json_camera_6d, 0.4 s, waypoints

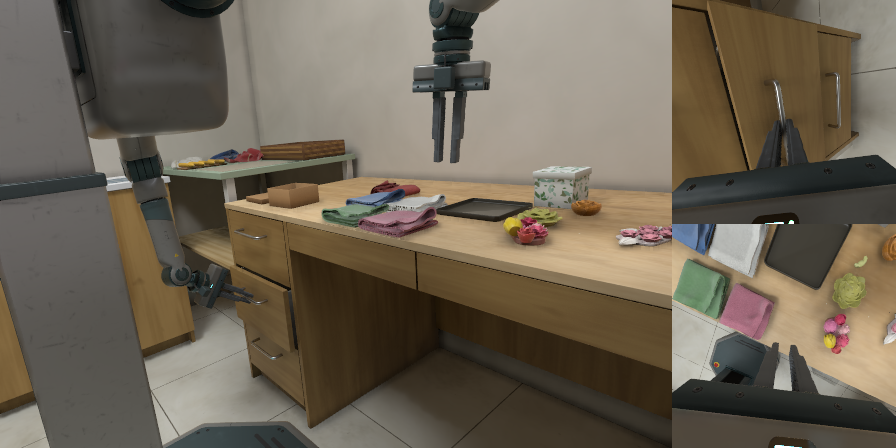R 213 -131 772, 3 96 29, 83 14 -54, 20. L -299 250 1359, 69 38 62, -37 92 -15, 10. Base. Camera 962, -9 -97 -23
{"right": {"position": [0.213, -0.131, 0.772], "rotation": [0.554, -0.260, 0.791, 0.832, 0.141, -0.537], "gripper": 0.020}, "left": {"position": [-0.299, 0.250, 1.359], "rotation": [0.628, 0.123, -0.769, -0.368, 0.917, -0.154], "gripper": 0.010}, "base": [0.000, 0.000, 0.000]}

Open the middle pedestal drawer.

{"right": {"position": [0.213, -0.131, 0.772], "rotation": [0.554, -0.260, 0.791, 0.832, 0.141, -0.537], "gripper": 0.020}, "left": {"position": [-0.420, 0.285, 1.266], "rotation": [0.622, 0.135, -0.771, -0.377, 0.915, -0.144], "gripper": 0.000}, "base": [0.000, 0.000, 0.000]}
